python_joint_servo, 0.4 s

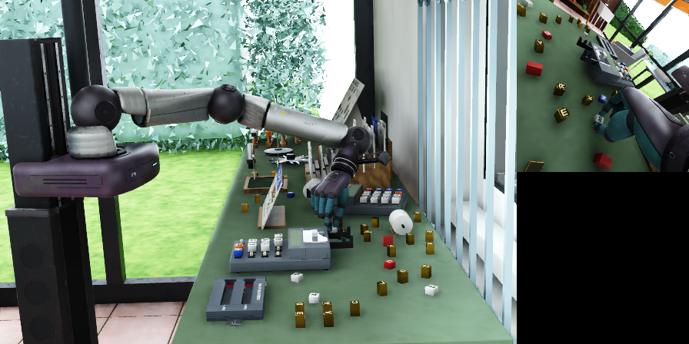R joints -49 94 -68 44 38 98 124, 578 163 19, -7 -14 -99, -41 -90 16, 5, tips 15 32 124, 16 61 125, 7 44 70, -10 40 62, -21 39 56. Torso joints 720. Base. Camera 828 -1436 501, -25 95 -21, 97 25 -5
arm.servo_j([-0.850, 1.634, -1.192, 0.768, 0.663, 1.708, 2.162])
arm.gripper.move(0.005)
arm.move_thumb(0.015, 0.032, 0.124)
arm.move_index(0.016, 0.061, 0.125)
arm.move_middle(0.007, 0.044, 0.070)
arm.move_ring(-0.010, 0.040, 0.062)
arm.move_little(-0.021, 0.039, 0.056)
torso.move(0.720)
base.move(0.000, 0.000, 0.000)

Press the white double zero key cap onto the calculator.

arm.servo_j([-0.939, 1.573, -1.208, 0.965, 0.628, 1.622, 2.043])
arm.gripper.move(0.000)
arm.move_thumb(0.016, 0.044, 0.121)
arm.move_index(0.017, 0.049, 0.122)
arm.move_middle(0.007, 0.044, 0.066)
arm.move_ring(-0.010, 0.041, 0.058)
arm.move_little(-0.021, 0.040, 0.053)
